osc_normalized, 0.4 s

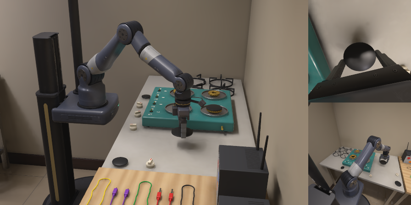R 558 -273 918, 1 0 -100, 18 -98 1, 95. Base. Camera 651 -1717 1650, -14 91 -38, 99 15 0

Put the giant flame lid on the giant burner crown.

[-0.031, 0.593, 0.172, 0.000, 0.000, 0.000, -0.54, 0.000, 0.000, 0.000]
